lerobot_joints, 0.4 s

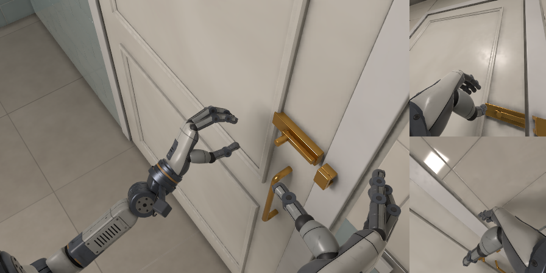R joints 97 41 -54 124 -135 76 -39, 467 -14 1609, 50 85 -15, 86 -51 4, 96, tips 15 -12 123, 21 106 124, 4 106 125, -13 107 122, -28 104 102. L joints 1 16 6 108 60 6 0, 540 251 1336, 94 -34 -6, -26 -58 -77, 39, tips 15 -20 124, 21 -74 125, 4 -75 125, -12 -75 122, -27 -77 109. Torso joints 846. Camera 200 -129 2095, 32 45 -84, 81 -58 0
{"right_j1.pos": 97.1, "right_j2.pos": 41.3, "right_j3.pos": -53.9, "right_j4.pos": 124.1, "right_j5.pos": -134.9, "right_j6.pos": 75.9, "right_j7.pos": -39.2, "right_grip.pos": 100, "right_thumb_x.pos": 14.9, "right_thumb_y.pos": -12.0, "right_thumb_z.pos": 123.1, "right_index_x.pos": 21.1, "right_index_y.pos": 105.6, "right_index_z.pos": 124.2, "right_middle_x.pos": 3.9, "right_middle_y.pos": 106.3, "right_middle_z.pos": 125.3, "right_ring_x.pos": -12.6, "right_ring_y.pos": 106.7, "right_ring_z.pos": 121.6, "right_little_x.pos": -28.2, "right_little_y.pos": 104.3, "right_little_z.pos": 102.2, "left_j1.pos": 0.6, "left_j2.pos": 16.0, "left_j3.pos": 5.6, "left_j4.pos": 108.4, "left_j5.pos": 59.8, "left_j6.pos": 6.4, "left_j7.pos": -0.1, "left_grip.pos": 41, "left_thumb_x.pos": 15.1, "left_thumb_y.pos": -20.1, "left_thumb_z.pos": 123.8, "left_index_x.pos": 21.0, "left_index_y.pos": -74.0, "left_index_z.pos": 125.2, "left_middle_x.pos": 4.1, "left_middle_y.pos": -74.6, "left_middle_z.pos": 125.0, "left_ring_x.pos": -12.5, "left_ring_y.pos": -75.2, "left_ring_z.pos": 121.7, "left_little_x.pos": -27.4, "left_little_y.pos": -76.8, "left_little_z.pos": 109.3, "t1.pos": 846.2}

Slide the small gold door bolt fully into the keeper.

{"right_j1.pos": 97.0, "right_j2.pos": 41.4, "right_j3.pos": -53.9, "right_j4.pos": 124.1, "right_j5.pos": -134.9, "right_j6.pos": 75.9, "right_j7.pos": -39.2, "right_grip.pos": 100, "right_thumb_x.pos": 14.9, "right_thumb_y.pos": -12.0, "right_thumb_z.pos": 123.1, "right_index_x.pos": 21.1, "right_index_y.pos": 105.6, "right_index_z.pos": 124.3, "right_middle_x.pos": 3.9, "right_middle_y.pos": 106.3, "right_middle_z.pos": 125.3, "right_ring_x.pos": -12.6, "right_ring_y.pos": 106.7, "right_ring_z.pos": 121.6, "right_little_x.pos": -28.2, "right_little_y.pos": 104.3, "right_little_z.pos": 102.2, "left_j1.pos": 13.4, "left_j2.pos": 12.2, "left_j3.pos": -11.0, "left_j4.pos": 83.0, "left_j5.pos": 46.4, "left_j6.pos": 36.5, "left_j7.pos": 0.1, "left_grip.pos": 42, "left_thumb_x.pos": 14.6, "left_thumb_y.pos": -19.0, "left_thumb_z.pos": 123.7, "left_index_x.pos": 21.0, "left_index_y.pos": -74.8, "left_index_z.pos": 125.2, "left_middle_x.pos": 4.1, "left_middle_y.pos": -74.8, "left_middle_z.pos": 124.9, "left_ring_x.pos": -12.5, "left_ring_y.pos": -75.1, "left_ring_z.pos": 121.7, "left_little_x.pos": -27.4, "left_little_y.pos": -76.6, "left_little_z.pos": 109.3, "t1.pos": 846.2}
